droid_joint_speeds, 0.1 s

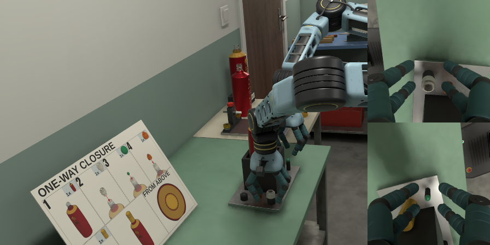R joints 112 27 -128 106 -77 59 91, 437 -102 82, 0 0 -100, -93 37 0, 28, tips 19 -22 131, 19 22 131, -19 22 131, -19 -22 131. L joints 105 28 -128 97 -79 59 59, 472 130 51, 0 0 -100, 100 -4 0, 41, tips 19 29 131, 19 -29 131, -19 -29 131, -19 29 131. Torso joints 669. Base. Camera 276 1145 673, 35 -87 -35, -94 -33 -14

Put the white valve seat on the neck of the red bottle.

[0.00, 0.00, 0.00, 0.00, 0.00, 0.00, 0.00, 0.75, 0.000, 0.000, 0.000, 0.000, 0.000, 0.000, 0.000, 0.000, 0.000, 0.000, 0.000, 0.000, -0.01, -0.01, 0.00, -0.01, -0.01, -0.01, 0.01, 0.63, 0.000, 0.000, 0.000, 0.000, 0.000, 0.000, 0.000, 0.000, 0.000, 0.000, 0.000, 0.000, 0.000, 0.000, 0.000, 0.00]
